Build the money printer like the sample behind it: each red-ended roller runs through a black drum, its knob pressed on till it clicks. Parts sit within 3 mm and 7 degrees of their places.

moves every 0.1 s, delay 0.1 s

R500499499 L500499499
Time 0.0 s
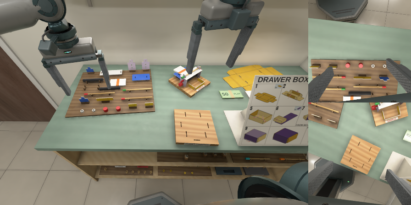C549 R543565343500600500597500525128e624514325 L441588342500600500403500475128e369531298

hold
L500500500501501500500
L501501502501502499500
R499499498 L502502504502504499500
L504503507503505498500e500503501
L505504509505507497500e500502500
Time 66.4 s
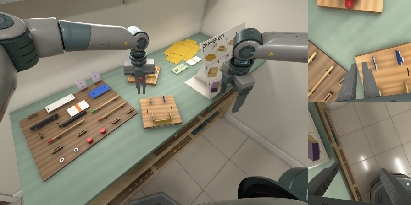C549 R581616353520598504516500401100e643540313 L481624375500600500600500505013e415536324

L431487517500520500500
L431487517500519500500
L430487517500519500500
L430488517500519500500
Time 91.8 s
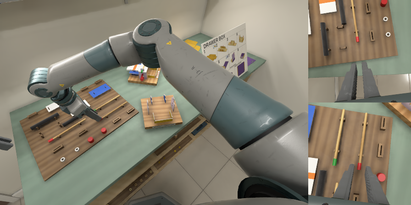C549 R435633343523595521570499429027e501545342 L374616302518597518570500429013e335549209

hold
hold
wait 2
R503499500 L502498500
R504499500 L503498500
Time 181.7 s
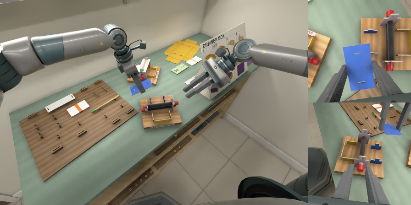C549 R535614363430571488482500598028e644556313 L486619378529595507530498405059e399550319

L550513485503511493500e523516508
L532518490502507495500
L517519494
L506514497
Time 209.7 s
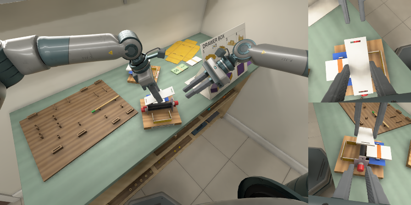C549 R535614363430571488482500598028e644556313 L505615359537593506517500401047e402547321

L501501499500500501500
L501502499500500502500
L501503499499500506500
L500504499499500509500
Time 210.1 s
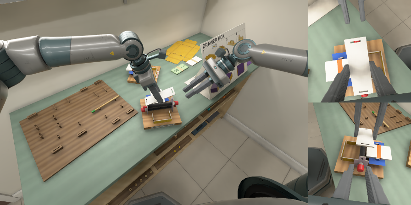C549 R535614363430571488482500598028e644556313 L506615359536593506517500401047e403547321

L500505499498500511500
L500506499498500512500
L500505499498500511500
L500504499499500509500
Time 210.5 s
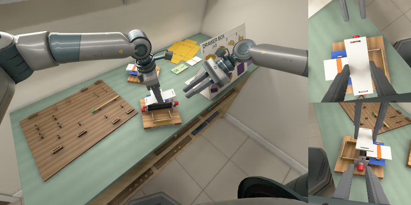C549 R535614363430571488482500598028e644556313 L506617359526596504517500401047e410544323

hold
L499500499
hold
hold
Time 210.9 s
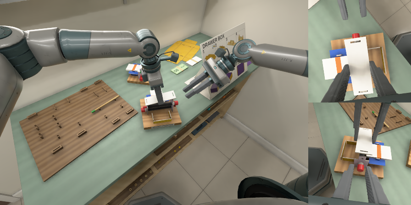C549 R535614363430571488482500598028e643556313 L506619359519598503517500401047e415542325

hold
L499502499499500504500
L499505499498500507500
L499507498498500511500
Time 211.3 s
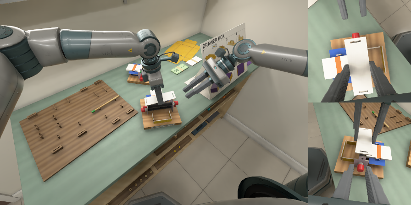C549 R535614363430571488482500598028e644556313 L506619359517599503517500401047e415542325

L499507499498499511500
L499505498499500508500
L499502499500500505500
hold
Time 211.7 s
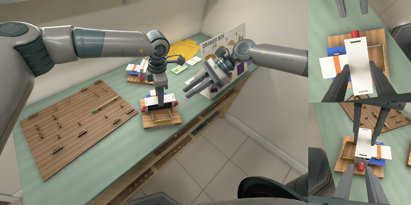C549 R535614363430571488482500598028e643556313 L506621359506600501517499402047e423541326

hold
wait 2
L499499499
L498499499499499501500
L498500499499499502500
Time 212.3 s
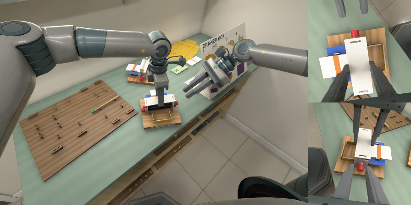C549 R535614363430571488482500598028e643556313 L506622359505600501517500401047e424541326

L499500498499500503500
hold
hold
hold
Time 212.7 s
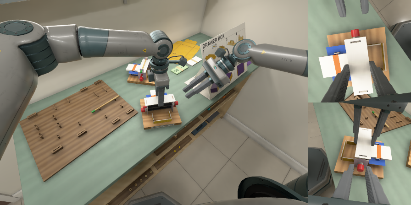C549 R535614363430571488482500598028e643556313 L506622359503600500518500402047e426540327

hold
L499500498500500499500
L499499498501500498500
L499499498501500497500
hold
L500498499500500499500
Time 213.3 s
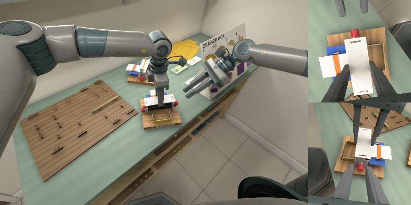C549 R535614363430571488482500598028e643556313 L506622359504600501517500402047e425541326

hold
hold
L499499499
hold
